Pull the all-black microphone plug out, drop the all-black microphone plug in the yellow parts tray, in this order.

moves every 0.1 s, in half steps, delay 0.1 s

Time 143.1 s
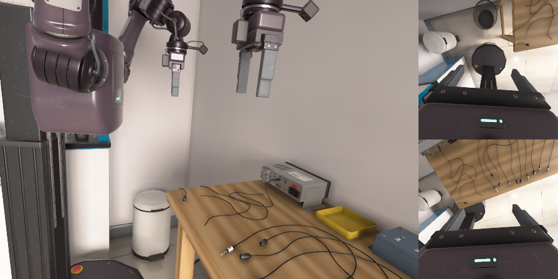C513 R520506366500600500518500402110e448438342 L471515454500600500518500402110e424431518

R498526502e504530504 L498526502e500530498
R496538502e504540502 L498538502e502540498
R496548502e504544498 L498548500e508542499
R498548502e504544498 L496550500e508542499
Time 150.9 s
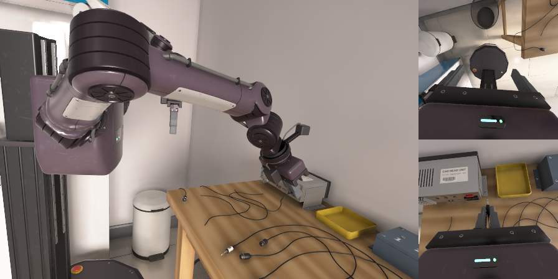C513 R565567393555579528545500411007e469497329 L471544454500600500518500402110e423461518

R583502461
R589508486
R589512505
R581516513
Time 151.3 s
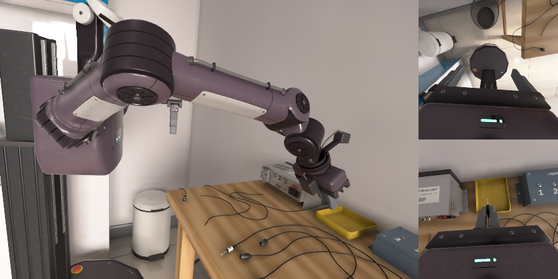C513 R586569386555579527544500410007e479498339 L471544454500600500518500402110e423461518

R561528515
R539536513
R519534508
R504528506
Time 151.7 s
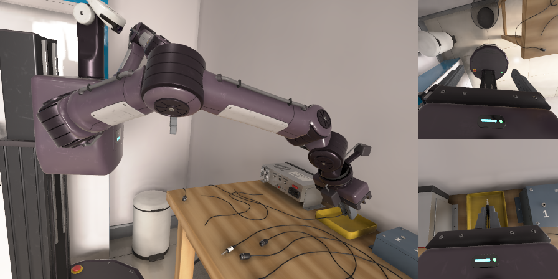C513 R596575388555579527544500410007e486502346 L471544454500600500518500402110e423461518

R498516504
hold
hold
hold
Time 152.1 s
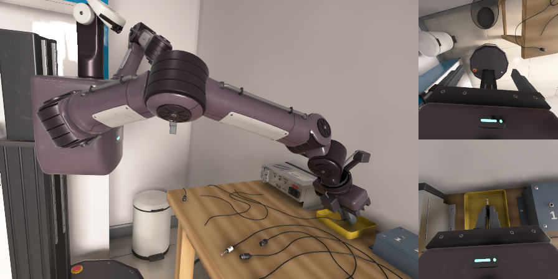C513 R597578388555579527544500410007e487504347 L471544454500600500518501402110e423461518

hold
hold
hold
hold
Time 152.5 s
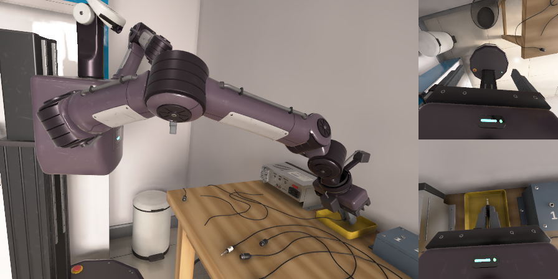C513 R597578388555579527544500410007e487504347 L471544454500600500518500402110e423461518

R498498500500500500517
hold
hold
hold
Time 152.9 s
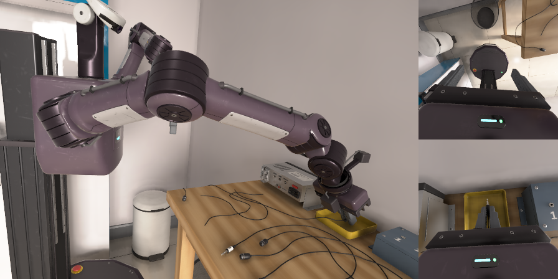C513 R597579388555579527544500410007e487504347 L471544454500600500518500402110e423461518

hold
hold
hold
hold
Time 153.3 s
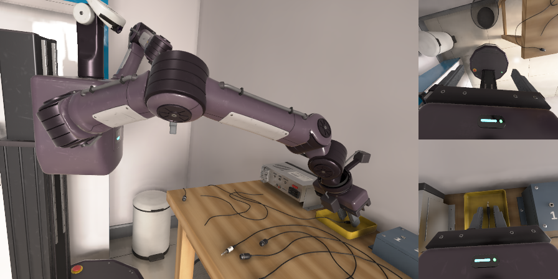C513 R597579388555579527544500410024e487504347 L471544454500600500518500402110e423461518

R494486501
R490468499
R481448494
R471432486
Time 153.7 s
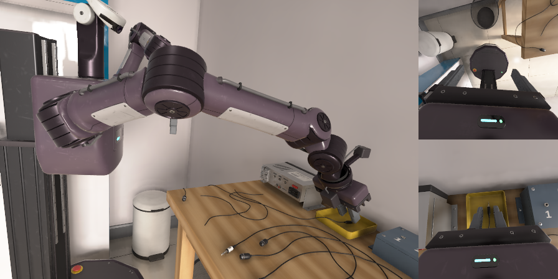C513 R596574388555579527544500410024e486503346 L471544454500600500518500402110e423461518

R458426481
R448430478
R450442478
R460458483
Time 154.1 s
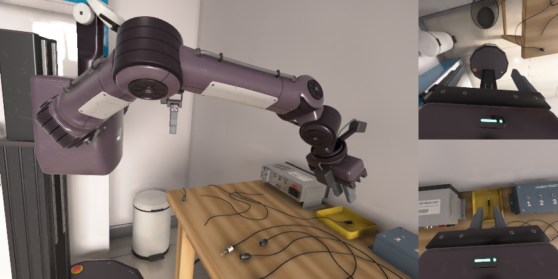C513 R587559383556579527544500410024e478496339 L471544454500600500518500402110e423461518

R475474490
R488488497
hold
hold
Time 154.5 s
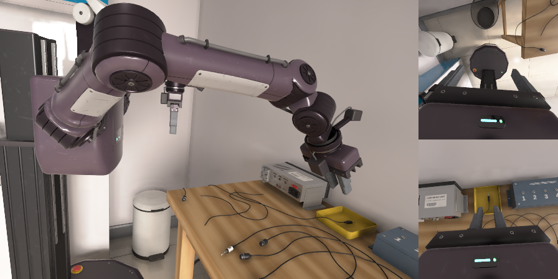C513 R582555381555579527544500410024e473493335 L471544454500600500518500402110e423461518

hold
hold
hold
hold
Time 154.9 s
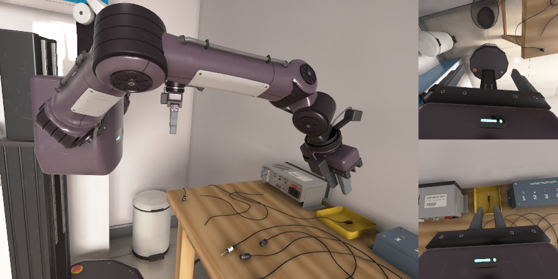C513 R582555381555579527544500410024e473493335 L471544454500600500518500402110e423461518

hold
hold
R498498500
hold
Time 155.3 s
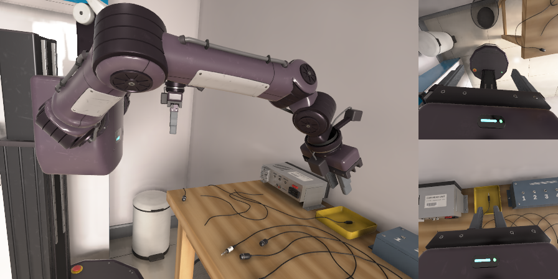C513 R582555381555579527544500410024e473493335 L471544454500600500518500402110e423461518

hold
hold
hold
hold
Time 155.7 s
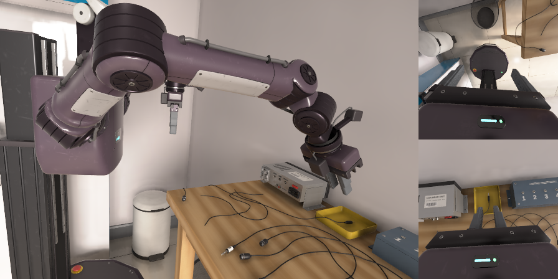C513 R582555381555579527544500410024e473493335 L471544454500600500518500402110e423461518

hold
hold
hold
hold
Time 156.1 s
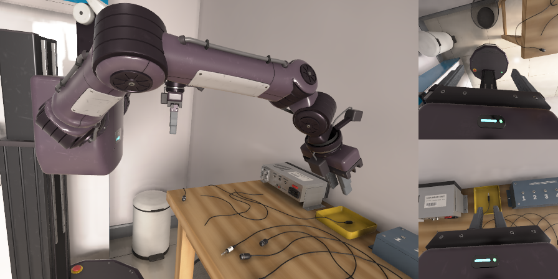C513 R582555381555579527544500410024e473493335 L471544454500600500518500402110e423461518

done
